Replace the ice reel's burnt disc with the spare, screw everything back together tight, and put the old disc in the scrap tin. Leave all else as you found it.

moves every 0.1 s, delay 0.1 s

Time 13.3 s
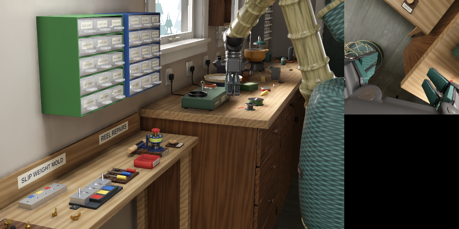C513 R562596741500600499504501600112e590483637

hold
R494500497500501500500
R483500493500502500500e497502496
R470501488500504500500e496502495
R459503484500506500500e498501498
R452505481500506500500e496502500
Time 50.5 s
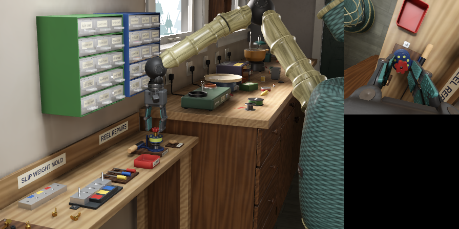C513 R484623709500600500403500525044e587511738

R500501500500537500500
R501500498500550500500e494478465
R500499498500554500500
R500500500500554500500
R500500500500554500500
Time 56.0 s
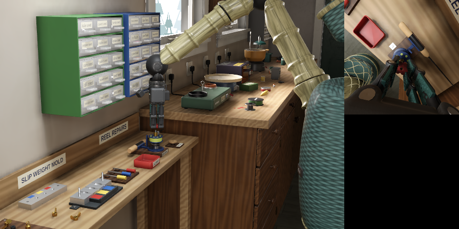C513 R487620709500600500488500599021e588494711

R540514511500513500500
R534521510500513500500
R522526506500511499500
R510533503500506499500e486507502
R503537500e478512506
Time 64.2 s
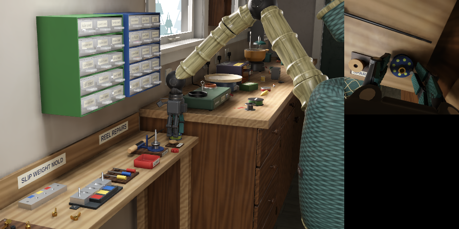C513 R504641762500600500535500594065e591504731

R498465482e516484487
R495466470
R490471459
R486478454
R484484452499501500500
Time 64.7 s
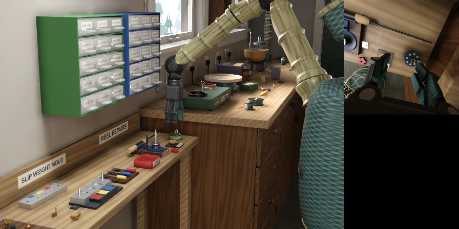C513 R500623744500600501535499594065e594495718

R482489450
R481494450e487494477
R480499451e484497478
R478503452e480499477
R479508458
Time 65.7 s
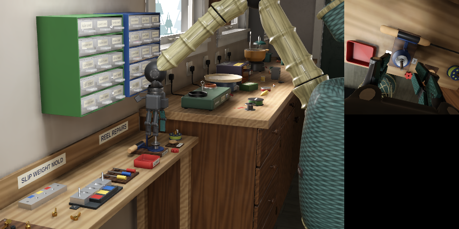C513 R484631708501600500536500593065e574496700

R500515500500499501500
hold
R500500500
hold
hold
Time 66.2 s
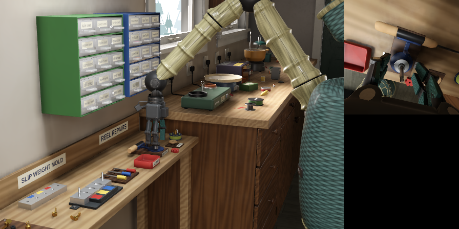C513 R484637709500600500535500594065e572497700

R501500499500500500460
R501499499500500500460
R500499500500500500460
R500500500500500500460
R500500500500500500479
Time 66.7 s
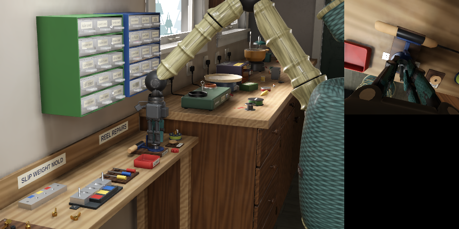C513 R484637709500600500535500594013e572497700

hold
hold
hold
R500495499
R500486499
R500476500
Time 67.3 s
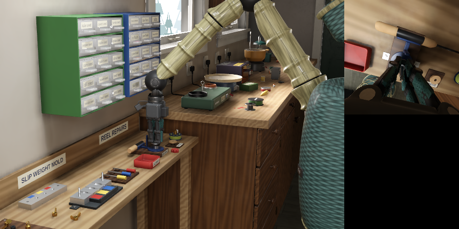C513 R484634708500600500535500594013e574496700

R500470500
R500469500e516491500
R501470499e516492500
R505477505500501499500e515493501
R512488515500503500500e514495506
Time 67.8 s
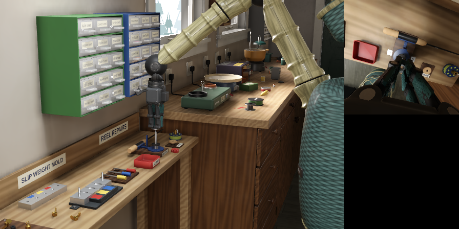C513 R485618709500600500535500594013e583491700

R519500527500504500500e515497512
R526508536500505500500e516499516
R530514540500506500500e516501518
R530516540500507500500e514502518
R529519539501507499500e511503517
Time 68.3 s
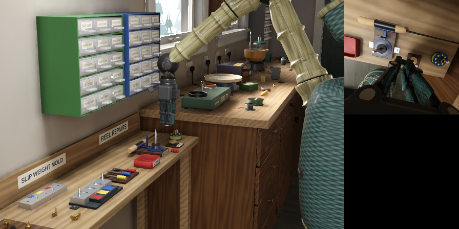C513 R499623729499600499545501589013e592491709

R528521538501506499500e509504517
R528524537501506500500
R527527535501506500500
R522531528500506500500
R515534520500505500500
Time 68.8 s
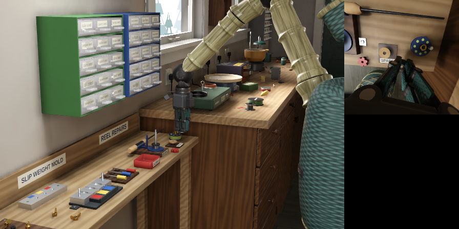C513 R513638748500600499555501583013e594495720

R508528512501504500500
R504518504
R501508499
R500502499
hold
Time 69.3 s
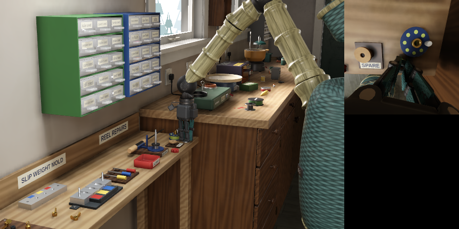C513 R515647751500600500558500581013e589499722

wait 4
R500499499
hold
hold
hold
R500499499500500500531
hold
hold
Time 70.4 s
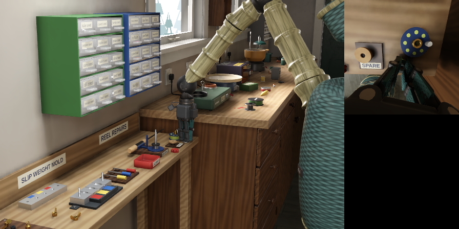C513 R515647751500600500558500581019e589498722

R500500500
hold
hold
R500494499
R499485498500499500500
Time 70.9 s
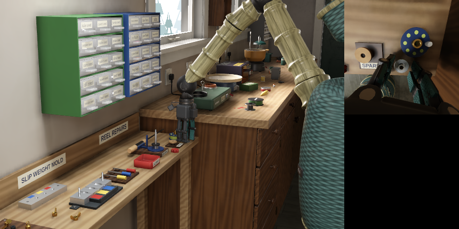C513 R515646751500600500558500581044e590498722

R494475491500497500500e512491494
R486467480500495500500e511489488
R479466471500494499500e505488482
R475470465500494499500
R472474462500494500500
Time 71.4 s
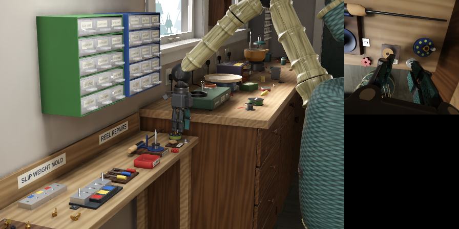C513 R506630739500600500551500586044e593493714

R471478461500493500500
R470481459500493500500
R470484458499494500500
R470487460499494500500e486501487
R472491463499494501500e485502488
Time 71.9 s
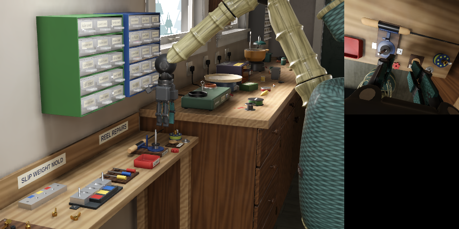C513 R490620717501600500539499592044e586491702

R479500471500495501500e485503490
R488513483
R495527493
R499540499499500500500
R500540500
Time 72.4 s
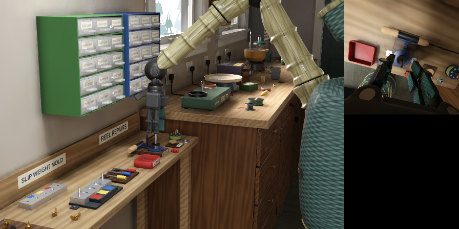C513 R484630708500600500535500594044e575495700

R500530500
R501516500
R501506500
hold
hold
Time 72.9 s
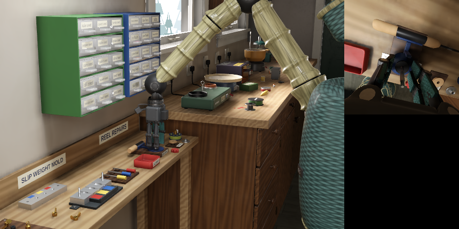C513 R484639708500600500535500594044e570498700

hold
R500499500500500500460
R500499500500500500460
R500500499500500500460
R500500499500500500469
hold
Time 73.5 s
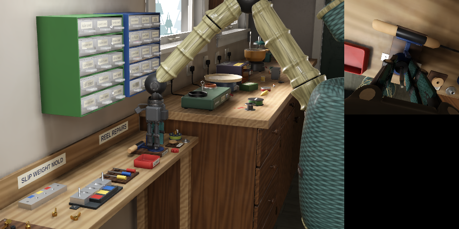C513 R484639708500600500535500594030e571498700

hold
R500494500
R500484500
R501475499
R501469499
R500466500e519490500
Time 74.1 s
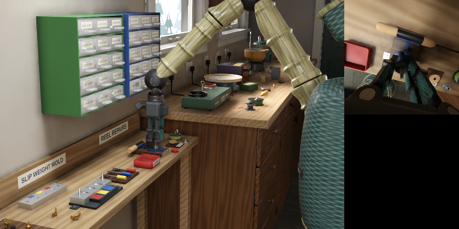C513 R484631708500600500535500594030e576495699

R500466500
R503474495500503500500
R507484487500508500500
R513498477500513500500
R518513469500519500500
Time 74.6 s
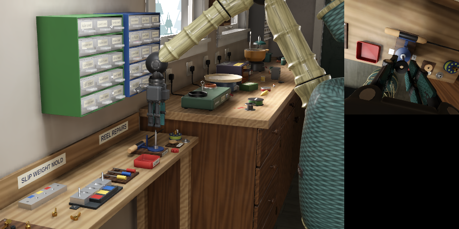C513 R486618705500600500543500590030e583489693

R517527469500522500500
R513538476500522500500
R508540486499519500500
R504535494499515500500
R501530498500509500500
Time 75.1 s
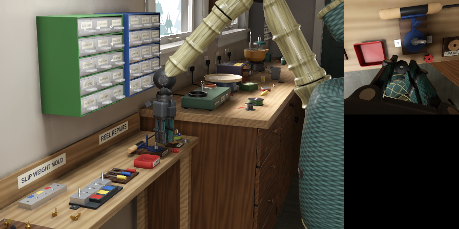C513 R493635692500600500574500567030e574490678

R501529499
R500525499
R500516500
R500508500
R500502500
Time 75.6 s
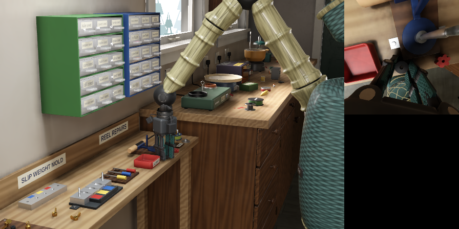C513 R494648692500600500577500564030e566495678

hold
hold
R500501500500500500514
hold
hold
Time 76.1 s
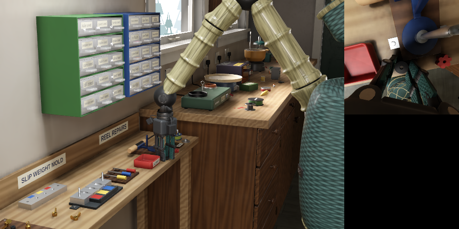C513 R494648692500600500577500564045e566495678

hold
R500495500
R500487500500498500500e510494504
R501474504500494501500
R503463512500491500500
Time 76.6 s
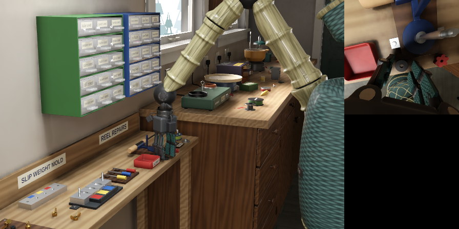C513 R494642693500600500574500567044e571493680

R505460522500488500500
R506464532500487500500
R507472540500487499500
R508479546501487499500
R509487548501487500500e521503539
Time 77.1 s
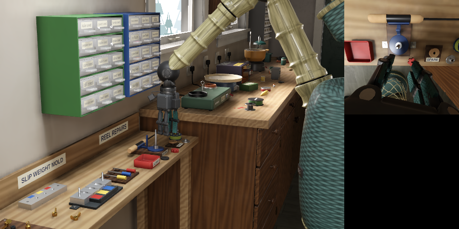C513 R497625712500600500556500583044e587488695

R509493549500486500500
R509501547500487499500
R507509540501489499500
R504517526501492500500
R503525512501496500500
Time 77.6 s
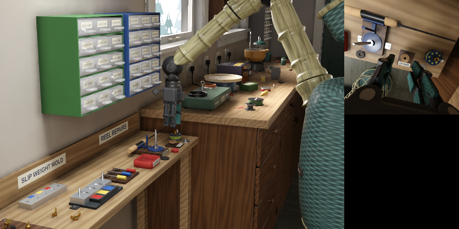C513 R501627734500600499536501593044e592493715

R501530502
R499531498
R500524499
R500513500
hold
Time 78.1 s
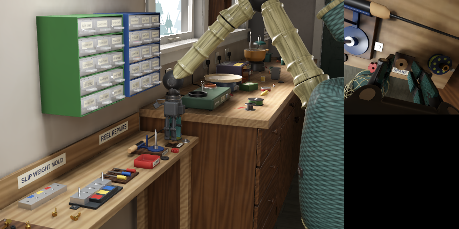C513 R501641735500600500536500593044e584498717

R500500499
hold
hold
R500501498
R500503497
R500507498
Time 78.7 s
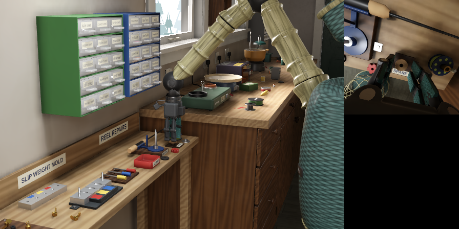C513 R501641735500600500536500593044e584498717

R500509500e497505506
R500506500e499504506
Re500501502
hold
hold
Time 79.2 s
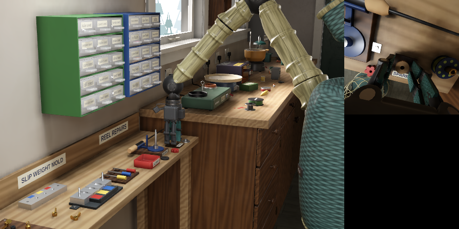C513 R501644735500600500536500593044e583500718

R500500500500499500460
R500500500500499500460
R500500500500500500460
R500500499500500500468
R500499500
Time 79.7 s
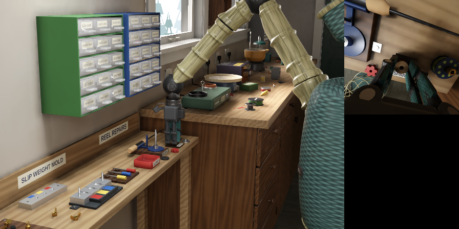C513 R501644735500600500535500594031e583500718

R500492500
R500483499
R498471494
R494464489
R488462482
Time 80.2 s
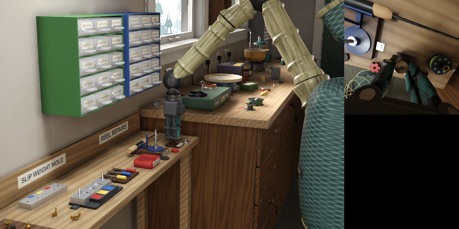C513 R500635733500600500535500594031e588495715

R483466475
R480473469
R477480465
R476489463
R478496466e485502485
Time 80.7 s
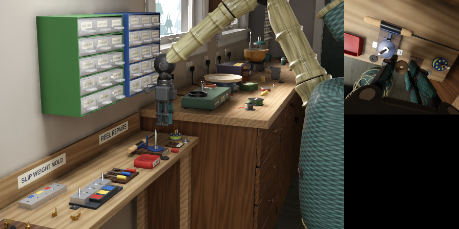C513 R490620717500600500535499594031e585491702

R485504476
R492508488
R496506495
hold
hold
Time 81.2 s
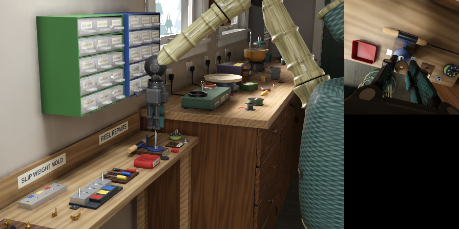C513 R484622708500600500535500594031e580493700

hold
hold
hold
R501500501
hold
hold
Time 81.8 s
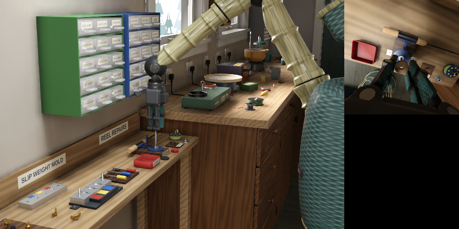C513 R484622709500600500535500594031e580493700

hold
R500504499
R500509499
R499512500
R500513500
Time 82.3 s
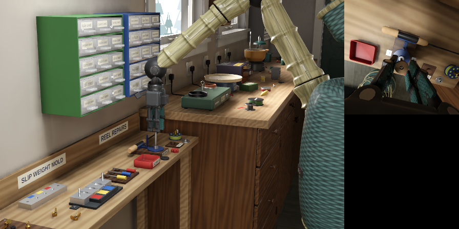C513 R484625709500600500535500594031e578494700

R501517500
R500521500
R500523500
R500522500
R500517500
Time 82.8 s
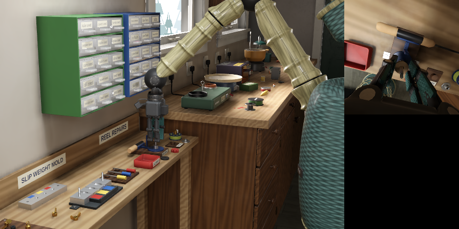C513 R484636709500600500535500594031e572497701

R500511500
R500505500
hold
hold
R500501500500500500510
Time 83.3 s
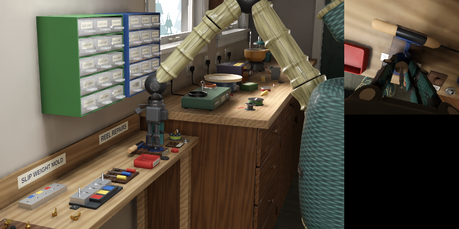C513 R484639709500600500535500594031e571499701

hold
R500500500
hold
R500493499
R500484499
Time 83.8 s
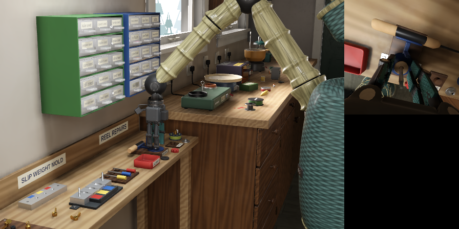C513 R484639709500600500535500594041e571498701

R500475500
R500469500
R500467499e519489500
R500468499
R505476506500502500500
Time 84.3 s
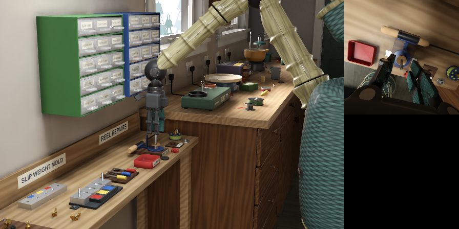C513 R484623709500600500535500594041e580493700

R512487516500503500500
R520498527500504500500
R527506535500506500500
R530510539500506500500
R530512540500506500500
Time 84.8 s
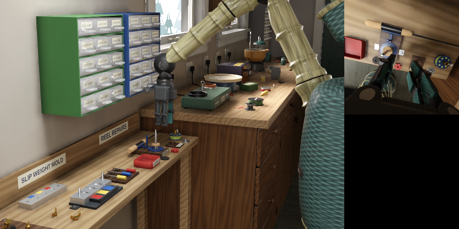C513 R495622724500600500543500590041e590491706

R530515540500507500500e514503520
R529517539501507500500e512504520
R528520537501506499500e508506518
R527524536501506499500e504508517
R522528529500506500500e499509515
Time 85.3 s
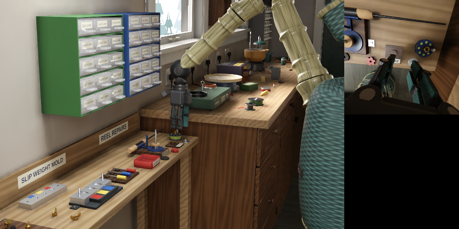C513 R511633746500600500554500584041e596494718

R515528519500505500500e492509512
R508522509e490507507
R502511503501501500500e493504502
R500503500
hold
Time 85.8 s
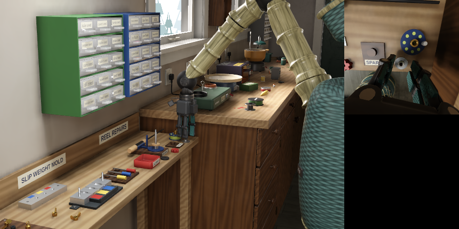C513 R515642751500600500558500581041e593497722

hold
hold
R500504499
R500509499
R499511499
R499509500
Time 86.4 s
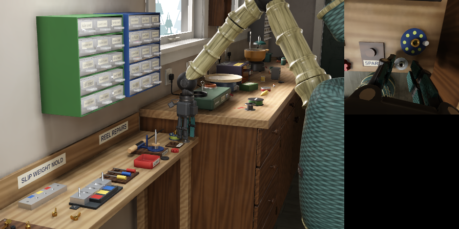C513 R515645751500600500558500581041e591498722

R500504499
R501501499
hold
hold
R500500500500500500460
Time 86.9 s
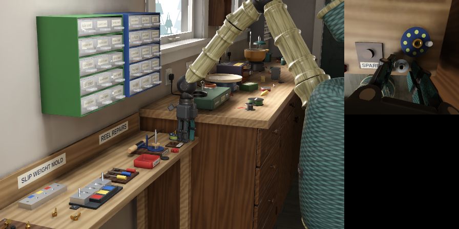C513 R515647751500600500558500581041e590499723

hold
hold
R500499499
hold
hold
R500498500
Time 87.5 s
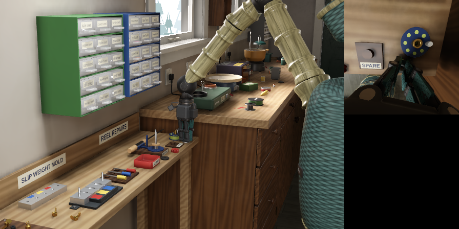C513 R515647751500600500558500581013e590499723

R499490499
R498480496500498500500
R491469486500496500500
R483463476500495500500
R476465468500494499500e502489481
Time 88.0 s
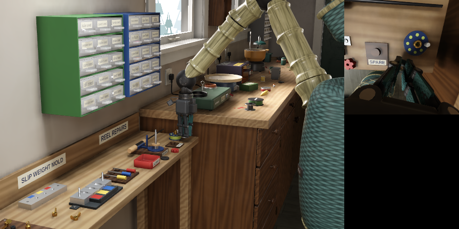C513 R512637747499600500555500584013e594494717

R473470464500493500500e498492483
R471476461500493500500e494494482
R470478459500494500500
R469480458500494500500
R469484458499494500500
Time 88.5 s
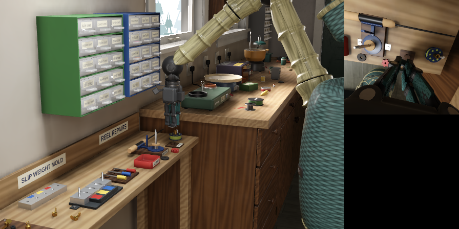C513 R497622726500600501544499590013e589490705

R471488461499494501500
R474494465499494501500
R483502477
R492509490500498500500
R498507497
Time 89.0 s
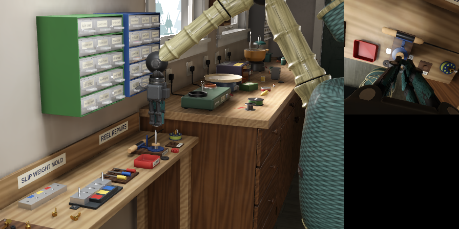C513 R484619709500600500536500593013e581492699

hold
hold
R500500500
hold
hold
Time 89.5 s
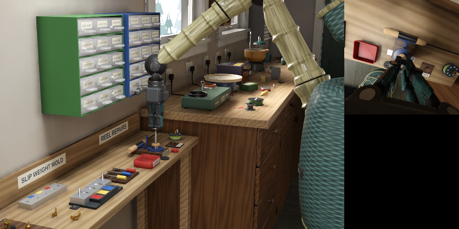C513 R484621708500600500535500594013e581492699

R500505500
R500511500
R500516500e493505505
R500517500
R501521500
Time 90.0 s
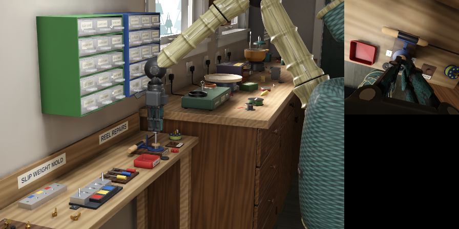C513 R484627709500600500535500594013e578494700

R500525500
R500522500
R500514500
R500506500
R500502500
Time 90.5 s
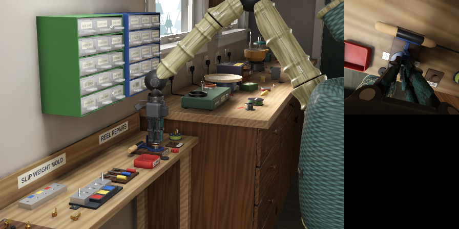C513 R484636709500600500535500594013e572497701

hold
hold
R500500500500500500540
R500500500500500500540
R500500499500500500540
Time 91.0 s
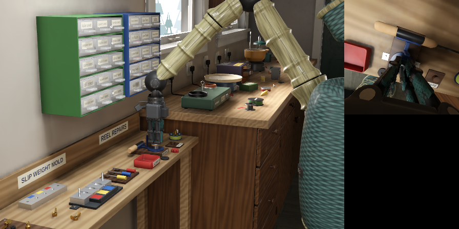C513 R484637709500600500535500594029e572497701

R500499499500500500526
hold
hold
R500495500
R500486500
